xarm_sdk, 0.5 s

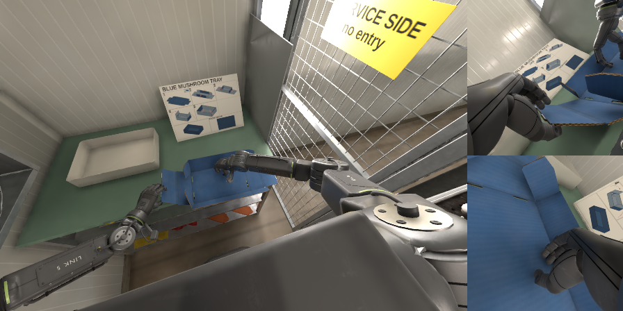R 503 -78 14, 0 0 -100, 78 62 0, 22, tips 14 30 101, 17 66 104, 3 63 104, -11 70 102, -23 72 92. L 434 184 93, 51 -28 -81, -71 39 -58, 33, tips 13 -15 105, 17 -61 105, 4 -61 105, -11 -61 102, -23 -63 92. Base. Camera 120 -18 701, 56 -17 -81, -29 -96 0
right.set_servo_cartesian([503.1, -78.3, 14.1, 179.9, -0.1, 128.5])
right.set_gripper_position(231)
right.move_thumb(13.6, 29.9, 101.3)
right.move_index(17.0, 66.1, 104.5)
right.move_middle(3.4, 62.7, 104.3)
right.move_ring(-10.5, 69.5, 102.0)
right.move_little(-22.8, 71.7, 91.8)
left.set_servo_cartesian([434.4, 184.3, 92.8, -144.3, 0.1, -118.6])
left.set_gripper_position(351)
left.move_thumb(12.9, -14.8, 104.9)
left.move_index(17.4, -60.5, 105.2)
left.move_middle(3.6, -61.0, 105.0)
left.move_ring(-10.6, -61.1, 102.0)
left.move_little(-23.1, -63.0, 91.6)
base.move(0.0, 0.0, 0.0)

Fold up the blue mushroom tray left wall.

right.set_servo_cartesian([499.7, -82.6, 5.3, 181.3, 0.0, 128.4])
right.set_gripper_position(570)
right.move_thumb(12.0, 5.2, 105.0)
right.move_index(18.5, 71.5, 105.9)
right.move_middle(3.6, 73.3, 105.6)
right.move_ring(-10.5, 70.5, 102.0)
right.move_little(-22.8, 71.2, 91.8)
left.set_servo_cartesian([440.4, 75.5, 137.9, -151.7, -0.1, -122.6])
left.set_gripper_position(293)
left.move_thumb(12.5, -20.9, 104.8)
left.move_index(17.5, -59.9, 105.2)
left.move_middle(3.1, -61.0, 105.1)
left.move_little(-23.1, -62.9, 91.6)
base.move(-0.1, 0.0, 0.0)
